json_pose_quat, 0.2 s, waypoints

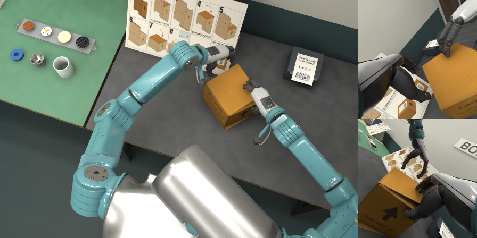R 525 -56 958, 34 29 -89, 68 58 45, 66, tips 15 6 124, 21 87 125, 4 87 125. L 595 73 980, 9 -17 -98, -81 56 -17, 70, tips 15 -4 124, 21 -89 125, 4 -89 125. Base. Camera 10 18 2102, 30 11 -95, 33 -94 0
{"right": {"position": [0.525, -0.056, 0.958], "rotation": [0.096, 0.409, 0.883, 0.209], "gripper": 0.066, "thumb": [0.015, 0.006, 0.124], "index": [0.021, 0.087, 0.125], "middle": [0.004, 0.087, 0.125]}, "left": {"position": [0.595, 0.073, 0.980], "rotation": [0.001, 0.459, -0.883, 0.095], "gripper": 0.070, "thumb": [0.015, -0.004, 0.124], "index": [0.021, -0.089, 0.125], "middle": [0.004, -0.089, 0.125]}, "base": [0.000, 0.000, 0.000]}

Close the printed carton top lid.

{"right": {"rotation": [0.095, 0.409, 0.883, 0.208], "index": [0.021, 0.088, 0.125]}, "left": {"position": [0.604, 0.079, 0.958], "rotation": [0.015, 0.456, -0.886, 0.083], "thumb": [0.015, -0.004, 0.125], "middle": [0.004, -0.088, 0.125]}}
